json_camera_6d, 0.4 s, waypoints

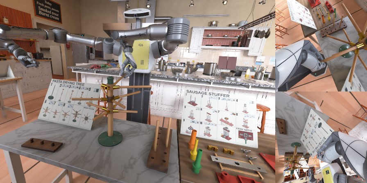R -637 -171 805, 94 26 -22, -2 69 72, 0, tips 17 40 134, 20 53 135, 7 47 74, -11 45 66. L -89 -106 829, -55 82 18, -83 -55 -3, 0, tips 17 -40 134, 17 -63 135, 7 -48 68, -11 -47 60. Base. Camera 471, 6 -96 -27
{"right": {"position": [-0.637, -0.171, 0.805], "rotation": [-0.341, 0.676, -0.653, -0.020, 0.690, 0.724], "gripper": 0.000, "thumb": [0.017, 0.040, 0.134], "index": [0.020, 0.053, 0.135], "middle": [0.007, 0.047, 0.074], "ring": [-0.011, 0.045, 0.066]}, "left": {"position": [-0.089, -0.106, 0.829], "rotation": [-0.079, 0.166, -0.983, -0.832, -0.554, -0.027], "gripper": 0.000, "thumb": [0.017, -0.040, 0.134], "index": [0.017, -0.063, 0.135], "middle": [0.007, -0.048, 0.068], "ring": [-0.011, -0.047, 0.060]}, "base": [0.000, 0.000, 0.000]}

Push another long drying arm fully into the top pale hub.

{"right": {"position": [-0.636, -0.172, 0.805], "rotation": [-0.341, 0.676, -0.653, -0.020, 0.689, 0.724], "gripper": 0.000, "thumb": [0.018, 0.043, 0.133], "index": [0.019, 0.056, 0.135], "middle": [0.007, 0.047, 0.074], "ring": [-0.011, 0.045, 0.067]}, "left": {"position": [-0.089, -0.102, 0.830], "rotation": [-0.078, 0.174, -0.982, -0.834, -0.551, -0.032], "gripper": 0.003, "thumb": [0.017, -0.037, 0.134], "index": [0.017, -0.066, 0.135], "middle": [0.007, -0.048, 0.068], "ring": [-0.011, -0.046, 0.060]}, "base": [0.000, 0.000, 0.000]}
